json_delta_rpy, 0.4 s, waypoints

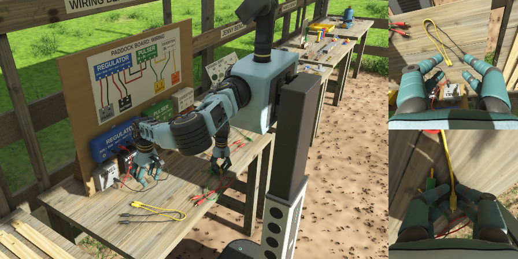R 247 -60 16, 0 0 -100, -77 -64 0, 9, tips 19 -14 130, 19 11 129, -19 14 131, -19 -14 131. L 296 403 236, 7 -1 -100, 17 99 0, 35, tips 19 26 131, 19 -26 131, -19 -26 131, -19 26 131. Base. Camera -411 1101 992, 50 -71 -49, -82 -57 -2

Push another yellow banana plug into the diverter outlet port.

{"right": {"position": {"x": 0.3, "y": -0.3, "z": 1.6}, "rotation": {"roll": 0.0, "pitch": 0.1, "yaw": -0.1}, "grip": 0.17, "thumb": {"thumb_x": -0.1, "thumb_y": -3.8, "thumb_z": 1.6}, "index": {"index_x": 0.0, "index_y": 7.3, "index_z": 1.5}, "middle": {"middle_x": 0.0, "middle_y": 3.6, "middle_z": 0.0}, "ring": {"ring_x": 0.0, "ring_y": -3.7, "ring_z": 0.0}}, "left": {"position": {"x": 0.2, "y": -0.6, "z": 0.2}, "rotation": {"roll": 0.1, "pitch": 0.0, "yaw": 0.0}, "thumb": {"thumb_x": 0.0, "thumb_y": -0.3, "thumb_z": 0.0}, "index": {"index_x": 0.0, "index_y": 0.0, "index_z": -0.2}, "middle": {"middle_x": 0.0, "middle_y": 0.4, "middle_z": -0.2}, "ring": {"ring_x": 0.0, "ring_y": -0.4, "ring_z": -0.2}}, "base": {"forward": 0.2, "left": 0.0, "turn_left": 0.0}}
